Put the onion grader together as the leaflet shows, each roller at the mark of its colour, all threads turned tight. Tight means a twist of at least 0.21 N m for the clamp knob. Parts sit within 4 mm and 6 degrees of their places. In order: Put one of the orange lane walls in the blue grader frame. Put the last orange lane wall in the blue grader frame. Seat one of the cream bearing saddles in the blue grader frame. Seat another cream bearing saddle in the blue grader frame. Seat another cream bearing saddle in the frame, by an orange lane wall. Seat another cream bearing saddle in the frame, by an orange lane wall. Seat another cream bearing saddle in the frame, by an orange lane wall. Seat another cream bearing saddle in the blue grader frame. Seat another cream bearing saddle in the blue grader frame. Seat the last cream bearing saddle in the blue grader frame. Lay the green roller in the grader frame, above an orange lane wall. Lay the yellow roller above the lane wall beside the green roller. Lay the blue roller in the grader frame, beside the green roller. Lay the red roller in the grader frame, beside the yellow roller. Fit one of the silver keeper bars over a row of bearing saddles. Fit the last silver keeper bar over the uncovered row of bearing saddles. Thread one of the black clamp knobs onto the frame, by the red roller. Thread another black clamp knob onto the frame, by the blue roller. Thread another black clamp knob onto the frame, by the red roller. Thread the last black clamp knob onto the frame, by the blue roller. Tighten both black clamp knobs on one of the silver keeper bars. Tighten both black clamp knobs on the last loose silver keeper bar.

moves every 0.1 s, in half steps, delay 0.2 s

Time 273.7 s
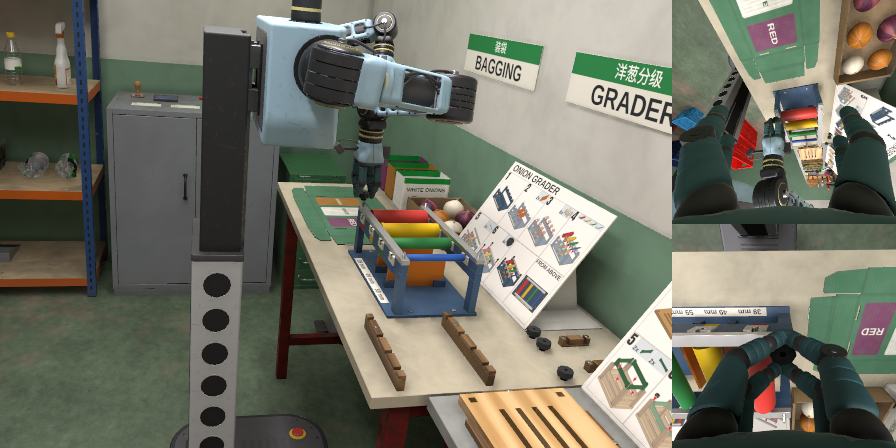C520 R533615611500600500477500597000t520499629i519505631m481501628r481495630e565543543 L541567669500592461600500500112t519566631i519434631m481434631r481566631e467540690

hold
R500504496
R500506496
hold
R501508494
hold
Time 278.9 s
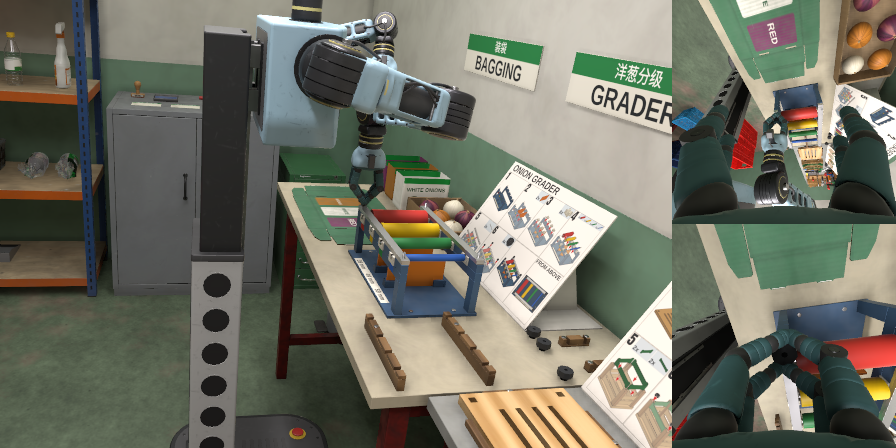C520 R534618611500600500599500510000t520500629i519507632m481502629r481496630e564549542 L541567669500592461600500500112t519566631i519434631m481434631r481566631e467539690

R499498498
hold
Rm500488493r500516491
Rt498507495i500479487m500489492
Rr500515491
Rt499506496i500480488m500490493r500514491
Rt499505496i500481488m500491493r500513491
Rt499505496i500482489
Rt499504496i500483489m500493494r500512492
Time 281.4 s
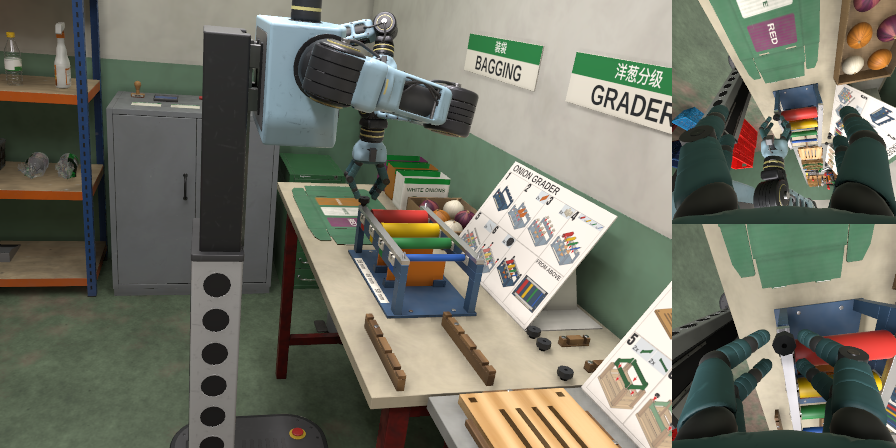C520 R535612609500600500599500513027t519478630i519521631m481521631r481478631e566547539 L540567669500592461600500500112t519566631i519434631m481434631r481566631e467539690

R593458393499450498500t499501500i500499500m500499500r500501500
R603464382499444498500r500501500e541460367
R607472377497442499500
R610478378497442499500
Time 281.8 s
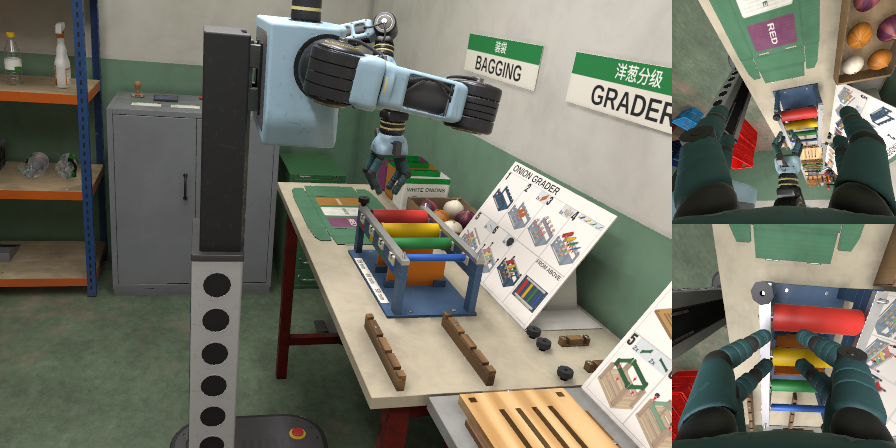C520 R549604594500600501593499538025t518479631i519520631m481521631r481479631e574541521 L541567669500592461600500500112t519566631i519434631m481434631r481566631e467539690

R610486375497440499500
R610492375497440499500
R610498375498440501500
R610502375498440501500e472482382
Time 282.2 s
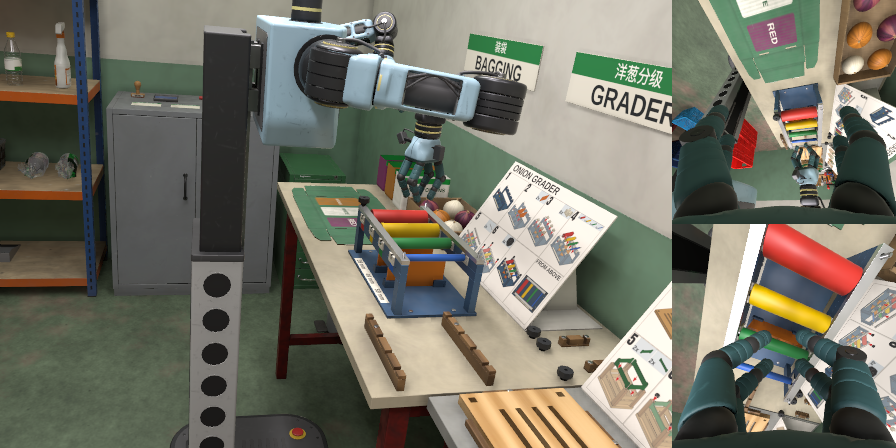C520 R567602574500600501575499566024t518480631i519520631m481520631r481480631e575537498 L541567669500592461600500500112t519566631i519434631m481434631r481566631e467540690

R612508374499440498500
R611514372499440498500
R610522375499442498500
R608532376497442499500
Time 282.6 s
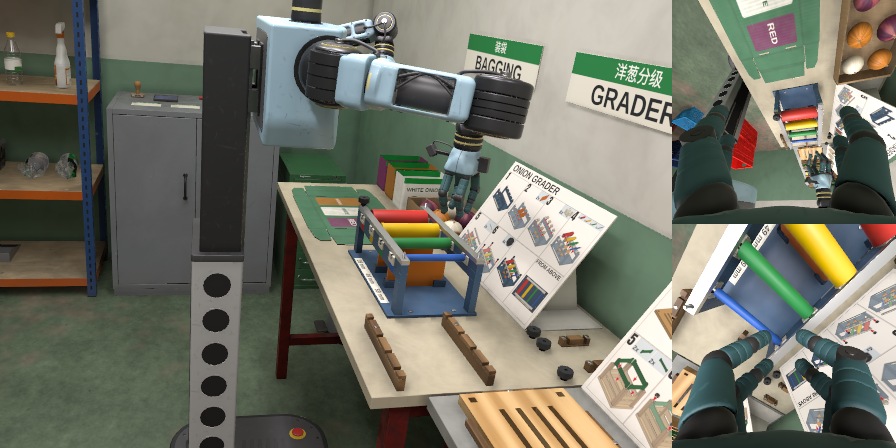C520 R585602554500600501548499588024t518480631i519520631m481520631r481480631e570535479 L541567669500592461600500500112t519566631i519434631m481434631r481566631e467540690

R607542377497442499500
R605552378499442498500e478510466
R601566383499446498500e484516479
R597580388499448498500e495522496
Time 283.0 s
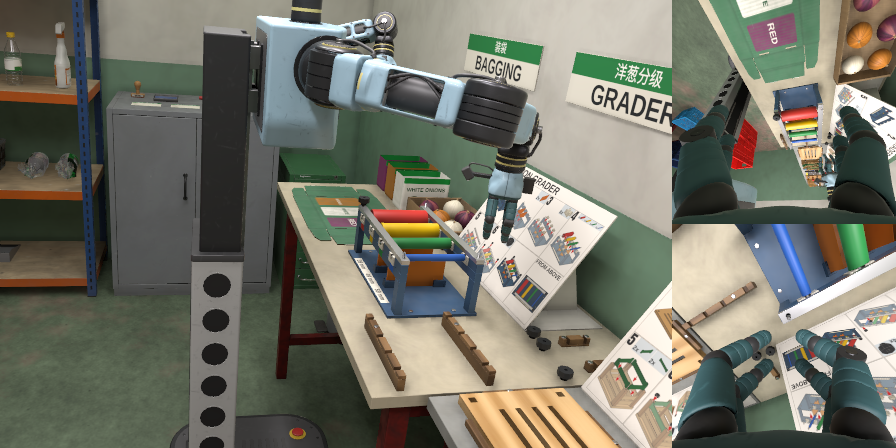C520 R605610532499600501513499599024t518480631i519520631m481520631r481480631e565537470 L541567669500592461600500500112t519566631i519434631m481434631r481566631e467540690

R587598399498454497500e501536509
R576614411498458497500e508544523
R559626429498466497500e510556534
R542630447498476497500e511558543
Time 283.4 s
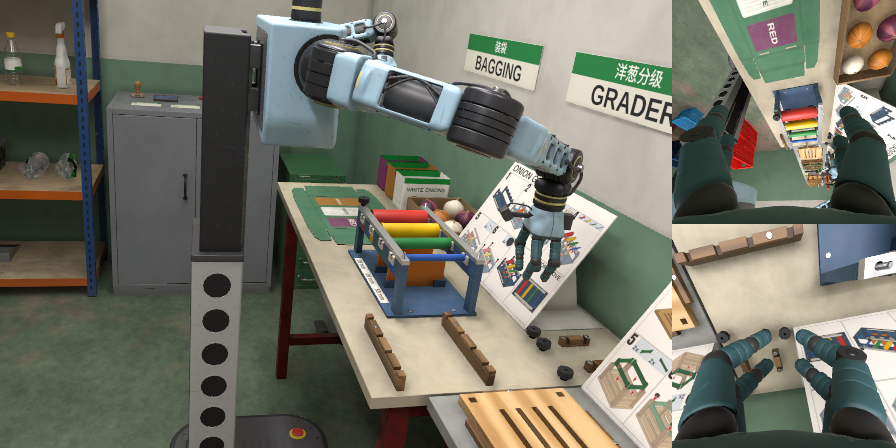C520 R618623518499600501490499599024t518480631i519520631m481520631r481480631e564542470 L541567669500592461600500500112t519566631i519434631m481434631r481566631e467540690

R525616465498486497500e513556546
R511594481499492498500
R504560491
hold
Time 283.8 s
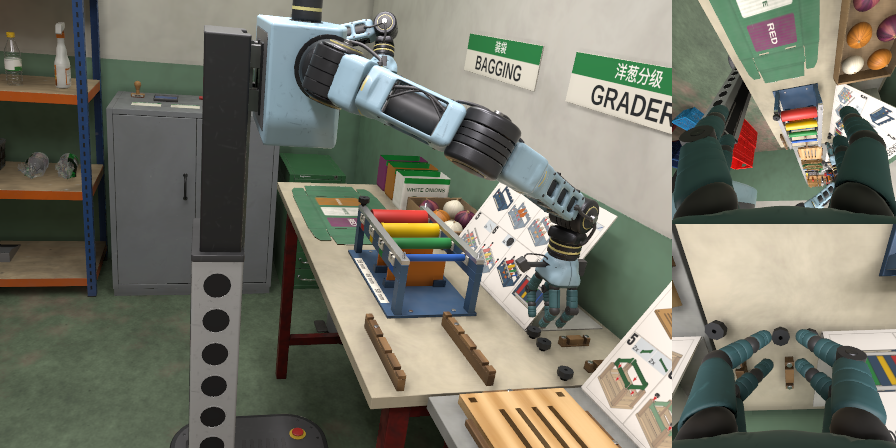C520 R624642511499600500479500598024t518480631i519520631m481520631r481480631e566550477 L541567669500592461600500500112t519566631i519434631m481434631r481566631e467540690

hold
hold
hold
hold
